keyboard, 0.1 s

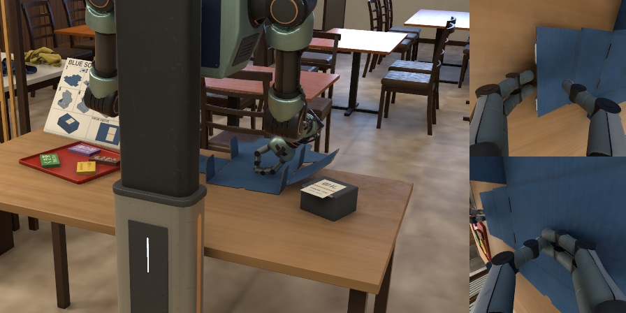R 102 699 1870, -61 75 28, 73 66 -19, 0, tips 0 -9 144, 12 0 144, -12 -2 144. L -160 686 1965, 40 91 -11, 85 -41 -31, 40, tips 0 30 145, 12 -28 147, -12 -28 147. Base. Camera 715, 1 33 94, 100 -3 0

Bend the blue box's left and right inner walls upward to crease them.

R> thumb 0 -1 0 L> d4 r1 s1 k1 l3
